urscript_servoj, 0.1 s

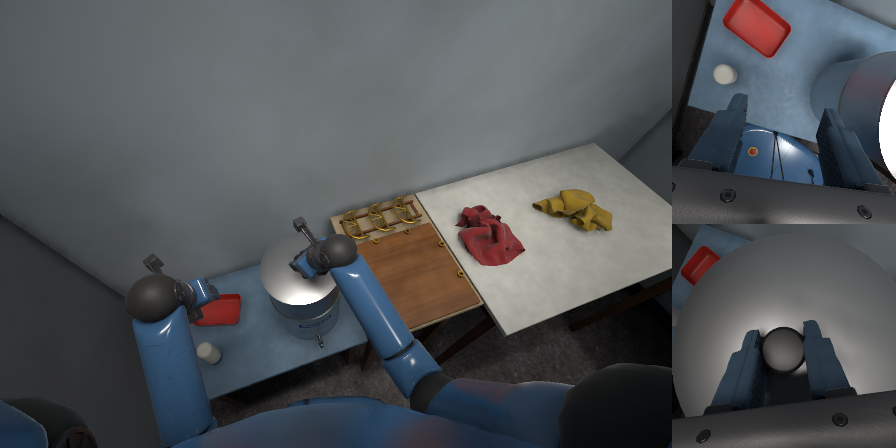R joints -30 5 102 11 -74 161, 495 74 386, 37 44 -82, 76 -65 0, 33. L joints 14 -16 139 0 -103 -168, 372 290 444, 34 8 -94, 43 -90 7, 58. Torso joints 786. Base. Camera 102 -3 1120, 57 -3 -82, -5 -100 0
servoj([-0.5245, 0.0897, 1.7791, 0.2004, -1.2905, 2.8109]) # right
rq_move(166) # right
servoj([0.2504, -0.2719, 2.4234, 0.0015, -1.7981, -2.9332]) # left
rq_move(97) # left
set_torso([0.786])
set_base([0.000, 0.000, 0.0000])

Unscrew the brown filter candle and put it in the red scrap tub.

servoj([-0.5185, 0.0999, 1.8420, 0.1953, -1.3599, 2.8281]) # right
rq_move(195) # right
servoj([0.2505, -0.2730, 2.4243, 0.0016, -1.7976, -2.9333]) # left
set_base([0.000, 0.000, 0.0001])
